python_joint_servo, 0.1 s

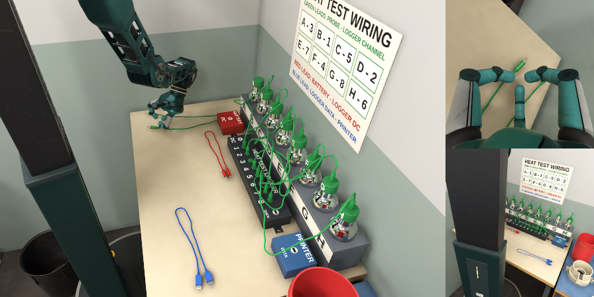R joints -39 19 54 6 -108 -48, 261 271 40, -41 40 -82, 29 91 29, 20, tips 0 -18 136, 16 9 136, -16 9 137. Torso joints 815. Base. Camera -55 -745 797, 39 65 -65, 86 -51 1
arm.servo_j([-0.689, 0.331, 0.950, 0.108, -1.887, -0.840])
arm.gripper.move(0.020)
arm.move_thumb(0.000, -0.018, 0.136)
arm.move_index(0.016, 0.009, 0.136)
arm.move_middle(-0.016, 0.009, 0.137)
torso.move(0.815)
base.move(0.000, 0.000, 0.000)

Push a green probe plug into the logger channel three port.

arm.servo_j([-0.706, 0.343, 0.909, 0.106, -1.859, -0.844])
arm.move_middle(-0.017, 0.010, 0.136)
